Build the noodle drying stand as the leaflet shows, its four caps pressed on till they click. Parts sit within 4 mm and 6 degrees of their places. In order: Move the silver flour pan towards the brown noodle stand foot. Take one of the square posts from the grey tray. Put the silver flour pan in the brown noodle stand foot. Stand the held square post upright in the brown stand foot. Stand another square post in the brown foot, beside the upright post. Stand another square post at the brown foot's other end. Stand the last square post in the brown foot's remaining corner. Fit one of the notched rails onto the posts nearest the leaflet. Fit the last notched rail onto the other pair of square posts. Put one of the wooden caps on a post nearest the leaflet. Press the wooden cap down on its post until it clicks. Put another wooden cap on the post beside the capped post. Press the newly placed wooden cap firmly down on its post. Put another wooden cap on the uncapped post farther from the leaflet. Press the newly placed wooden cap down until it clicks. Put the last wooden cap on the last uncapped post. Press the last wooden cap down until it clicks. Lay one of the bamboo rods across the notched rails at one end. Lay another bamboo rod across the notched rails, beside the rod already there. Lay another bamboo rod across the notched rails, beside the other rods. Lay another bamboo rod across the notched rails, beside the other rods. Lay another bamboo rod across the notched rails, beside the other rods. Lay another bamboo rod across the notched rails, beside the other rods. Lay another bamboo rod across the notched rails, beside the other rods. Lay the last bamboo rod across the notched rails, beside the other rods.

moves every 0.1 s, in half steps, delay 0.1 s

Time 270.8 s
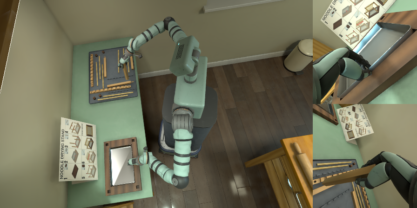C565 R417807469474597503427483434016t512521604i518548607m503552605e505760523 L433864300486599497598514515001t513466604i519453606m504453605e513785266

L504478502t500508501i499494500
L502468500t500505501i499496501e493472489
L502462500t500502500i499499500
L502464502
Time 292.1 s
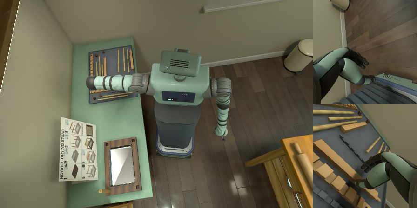C565 R398865470500600500482500598031t513518605i518561606m503561606e382764409 L603936377460591499437472428030t513482604i517439605m503440605e597825394

R500522498
R500516498
R502506498
hold
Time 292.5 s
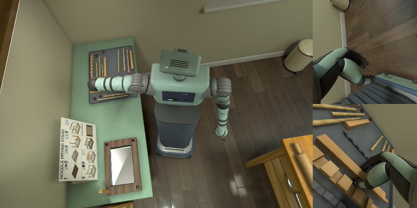C565 R397871470500600500483500598031t513518605i518561606m503561606e383769409 L603936377460591499437472428030t513482604i517439605m503440605e597825394

hold
hold
Ri500489500m500489500
Rt501509500
Rt501510499i500489499
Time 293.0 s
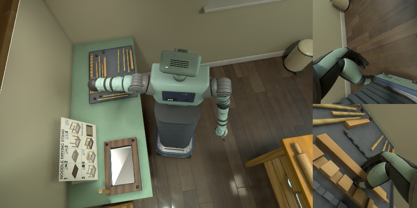C565 R397871470500600500482500598026t513518605i518557606m503557606e383769409 L603936377460591499437472428030t513482604i517439605m503440605e597825394

Ri500495499
Rt500506499i500495499m500497499
Ri499493499m500495498
Ri499491498m500493497
Ri499489497m501493496
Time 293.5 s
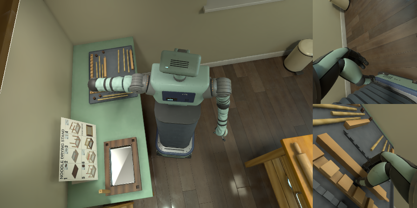C565 R397871470500600500482500598016t513522605i518551606m503551606e383770409 L603936377460591499437472428030t513482604i517439605m503440605e597825394

Ri499488496m501493496
Ri499489496
hold
hold
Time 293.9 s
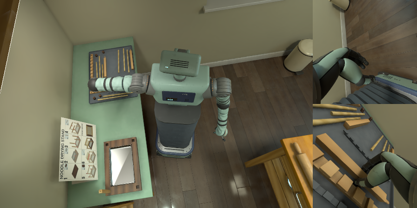C565 R397871470500600500482500598016t513519606i517547605m504548603e383769409 L603936377460591499437472428030t513482604i517439605m503440605e597825394

R502494498
R502488500
R500476500
R500464498
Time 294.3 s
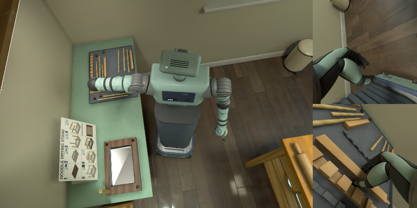C565 R397869470500600500482500598016t513518606i517546605m504547603e383769409 L603936377460591499437472428030t513482604i517439605m503440605e597825394

R502452498
R502448498
R502464498
hold
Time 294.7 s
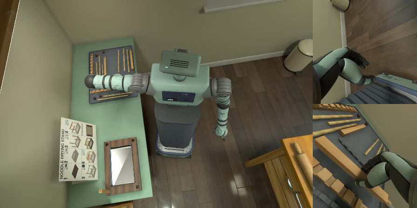C565 R397860470500600500482500598016t513518606i517546605m504547603e382760409 L603936377460591499437472428030t513482604i517439605m503440605e597825394

hold
hold
R495486472490504505500
R488474443481506508500
R484468421473508511500
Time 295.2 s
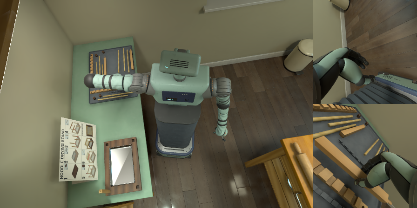C565 R396859468499600497484503599016t513518606i517546605m504547603e381756409 L603936377460591499437472428030t513482604i517439605m503440605e597825394

R482466405465512512500
R481464395463514510500
R483466389461514508500
R484470385459514508500
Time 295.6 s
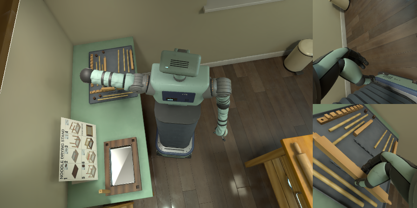C565 R392852448490596475491525596016t513518606i517546605m504547603e382741408 L603936377460591499437472428030t513482604i517439605m503440605e597825394

R488472383460516506500
R492472382460516502500
R496474382460516500500
R500476381462516498500
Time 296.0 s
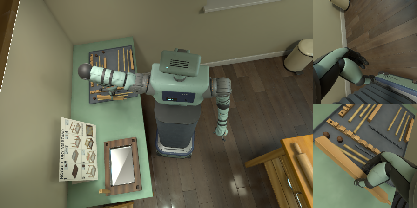C565 R389846422481584450500551586016t513518606i517546605m504547603e385729407 L603936377460591499437472428030t513482604i517439605m503440605e597825394

R504478381461516494500
R506478379461516492500
R508478379463516492500
R512480380463516488500
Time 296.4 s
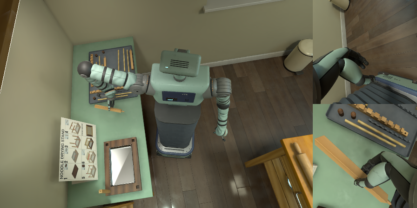C565 R389841395476568431512573567016t513518606i517546605m504547603e387723407 L603936377460591499437472428030t513482604i517439605m503440605e597825394

R514482380462516486500
R518482380464514483500
R522482379466514481500
R524482381466514479500
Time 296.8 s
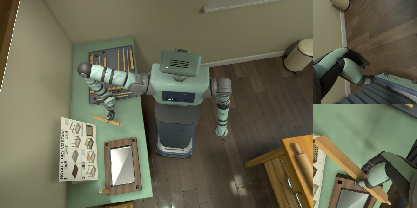C565 R391837369473550418527586543016t513518606i517546605m504547603e386725406 L603936377460591499437472428030t513482604i517439605m503440605e597825394

R526484381468512477500
R530484380467510473500
R534484382469510471500
R539486384471508471500
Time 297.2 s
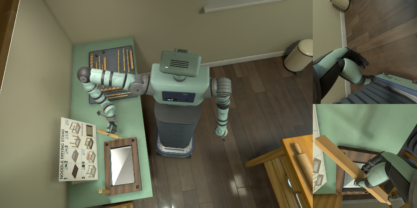C565 R397834343472534410545587518016t513518606i517546605m504547603e383732402 L603936377460591499437472428030t513482604i517439605m503440605e597825394

R541486385471506469500e489552455
R543486385473506467500
R549486387474504464500
R553488390476500462500
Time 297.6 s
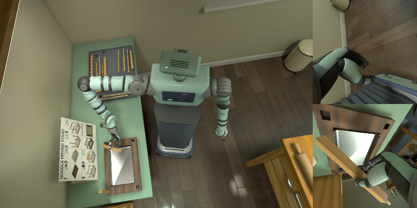C565 R405831317473521406565576498016t513518606i517546605m504547603e381743393 L603936377460591499437472428030t513482604i517439605m503440605e597825394

R556490392478498462500
R560492394480496460500
R564492397484492457500e517574446
R567494403486488457500e525566433
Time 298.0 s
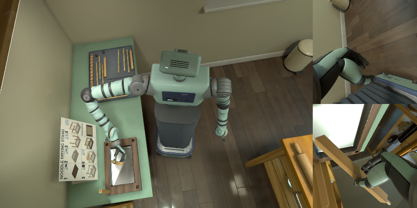C565 R417829293479512403585552488016t513518606i517546605m504547603e382759382 L603936376460591499437472428030t513482604i517439605m503440605e597825394

R571496404488486457500
R573500410492484459500
R574502418494484460500
R566504433497484466500
